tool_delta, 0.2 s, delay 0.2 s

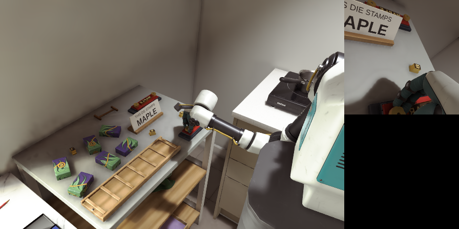R 103 749 962, -2 100 -3, -25 2 97, 18, tips 15 31 124, 24 64 125, 6 64 125, -10 41 57, -22 41 51. Base. Camera 1654, 2 58 82, 100 -4 0

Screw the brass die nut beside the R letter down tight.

R500502500497501614485t502516495i499492498m500492497r500502499l500500500 B500500500
